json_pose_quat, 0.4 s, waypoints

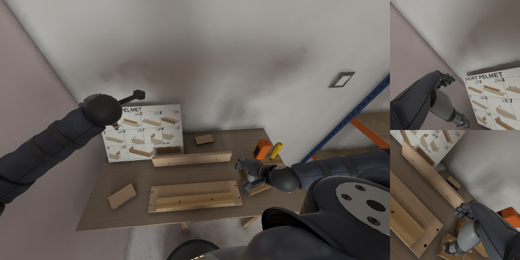R 292 -340 965, 1 1 -100, 99 -11 1, 74, tips 15 2 124, 21 91 125, 4 91 125, -13 92 122, -27 90 108. L 621 99 1212, 40 14 -91, -85 -31 -42, 96, tips 15 9 124, 21 -102 125, 4 -102 125, -12 -102 122, -27 -99 105. Base. Camera 123 -33 1552, 63 -28 -72, -41 -91 0
{"right": {"position": [0.292, -0.340, 0.965], "rotation": [0.002, 0.746, 0.666, 0.008], "gripper": 0.074, "thumb": [0.015, 0.002, 0.124], "index": [0.021, 0.091, 0.125], "middle": [0.004, 0.091, 0.125], "ring": [-0.013, 0.092, 0.122], "little": [-0.027, 0.090, 0.108]}, "left": {"position": [0.621, 0.099, 1.212], "rotation": [0.176, -0.801, 0.559, -0.124], "gripper": 0.096, "thumb": [0.015, 0.009, 0.124], "index": [0.021, -0.102, 0.125], "middle": [0.004, -0.102, 0.125], "ring": [-0.012, -0.102, 0.122], "little": [-0.027, -0.099, 0.105]}, "base": [0.000, 0.000, 0.000]}

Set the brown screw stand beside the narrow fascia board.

{"right": {"position": [0.260, -0.398, 0.935], "rotation": [0.000, 0.740, 0.673, 0.002], "middle": [0.004, 0.092, 0.125], "ring": [-0.012, 0.092, 0.122]}, "left": {"thumb": [0.015, 0.010, 0.124], "middle": [0.004, -0.103, 0.125], "ring": [-0.012, -0.103, 0.121], "little": [-0.028, -0.101, 0.104]}}
